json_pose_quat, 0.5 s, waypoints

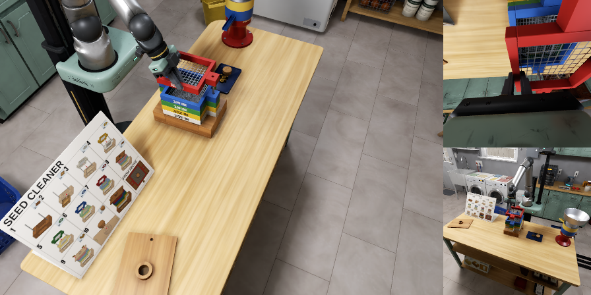R 496 -98 246, 49 2 -87, -5 100 0, 12. Base. Camera 953 -800 1052, -22 53 -82, 91 41 1
{"arm": {"position": [0.496, -0.098, 0.246], "rotation": [0.255, -0.023, 0.967, 0.004], "gripper": 0.012}, "base": [0.000, 0.000, 0.000]}

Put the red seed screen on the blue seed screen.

{"arm": {"position": [0.498, -0.099, 0.239], "rotation": [0.257, -0.021, 0.966, 0.010], "gripper": 0.000}}
